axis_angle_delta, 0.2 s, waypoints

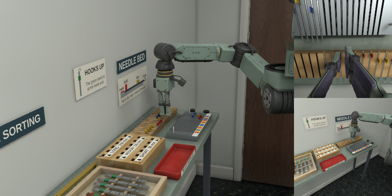R 671 -67 65, -1 0 -100, 1 100 0, 8. Base. Camera 220 1232 523, 37 -89 -28, -93 -37 -3

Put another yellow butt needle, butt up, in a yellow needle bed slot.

position: 2.8 1.1 -0.4; rotation: -0.27 -0.65 -0.71 0.7; gripper: 0.9
base: 0.0 0.0 0.0
